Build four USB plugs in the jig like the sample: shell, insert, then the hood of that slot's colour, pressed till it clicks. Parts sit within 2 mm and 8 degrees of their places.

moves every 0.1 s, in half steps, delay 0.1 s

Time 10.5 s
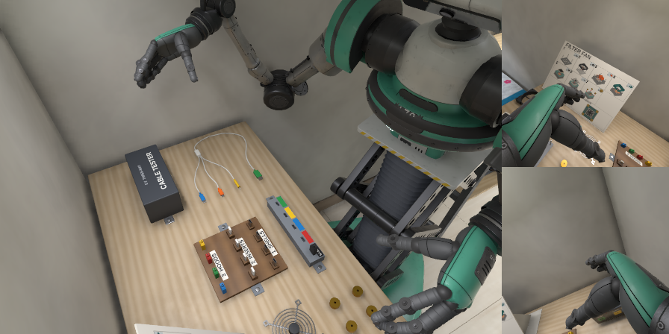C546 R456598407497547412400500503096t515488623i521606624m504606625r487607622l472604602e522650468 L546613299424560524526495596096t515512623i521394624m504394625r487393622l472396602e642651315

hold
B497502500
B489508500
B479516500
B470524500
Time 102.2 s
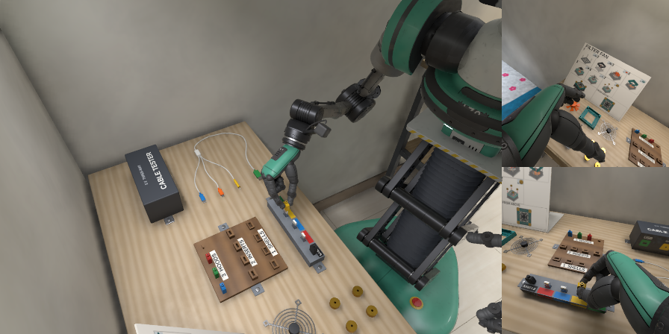C546 R519666374519586452407500463000t515537624i516556625m507545563r490542556l478541551e581662467 L579613299424560524527495596096t515512623i521394624m504394625r487393622l472396602e675651315

R502502502498498502500
R504506501497498507500
R502510502
R500510500
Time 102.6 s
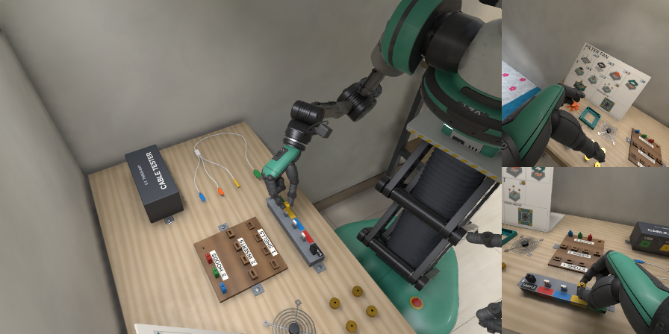C546 R520667375517586452408497462000t515537624i516556625m507545563r490542556l478541551e582662468 L579613299424560524527495596096t515512623i521394624m504394625r487393622l472396602e675651315

R500514500
R502516500
R500518500
R500516500
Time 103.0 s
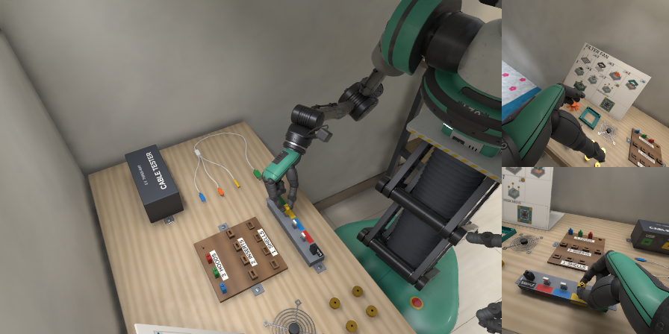C546 R520670375517586452408497462000t515537624i516556625m507545563r490542556l478541551e584663469 L579613299424560524527495596096t515512623i521394624m504394625r487393622l472396602e675651315

R500510500
hold
hold
R500504500t502517494i503483493m500500501r500500501l500500501
R500506500t504530485i506471484m500499502
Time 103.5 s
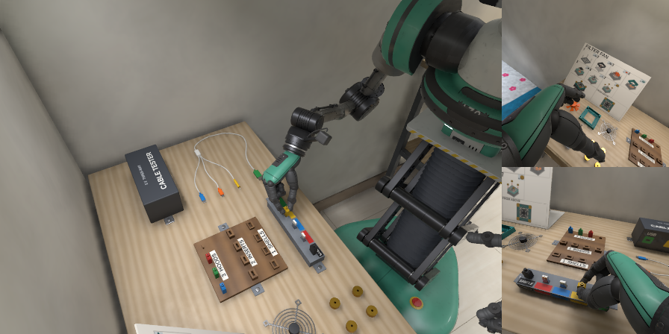C546 R520672375517586451408497462000t516537624i516556625m507545563r490542556l478541551e585663469 L579613299424560524527495596096t515512623i521394624m504394625r487393622l472396602e675651315

R500508500t505539478i508463476m500500501
R500510502t505538478i508463476r500501499l501500500
R502512502m500501499l501500499
R502516502
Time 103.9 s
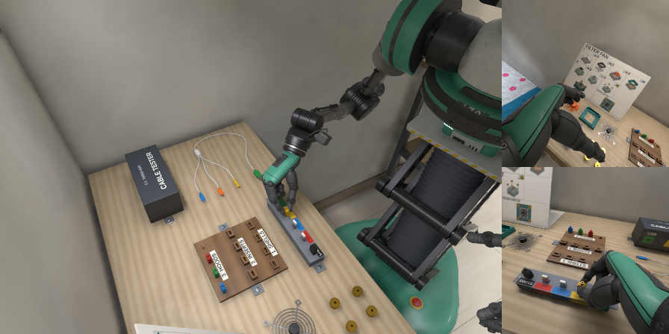C546 R520672375517586451408496462000t516539623i516556625m507545564r490543557l478541552e585662469 L580613299424560524527495596096t515512623i521394624m504394625r487393622l472396602e675651316

R502520502i508462475m500500499
R502522502
R502524502
R502526502
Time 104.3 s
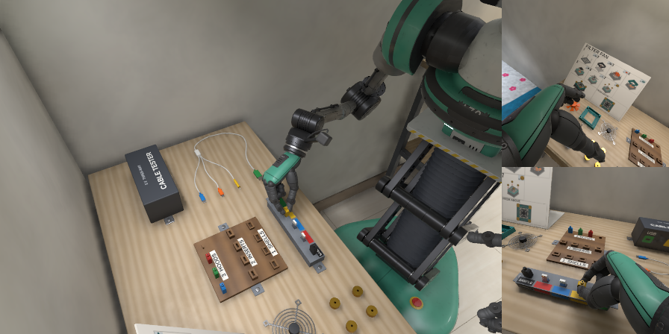C546 R520673375516585450408495462000t517540623i517556625m507545563r490543556l478541551e586662469 L580613300424560524527495596096t515512623i521394624m504394625r487393622l472396602e675651316

R502528502
hold
hold
R502516500t501520491i503479490
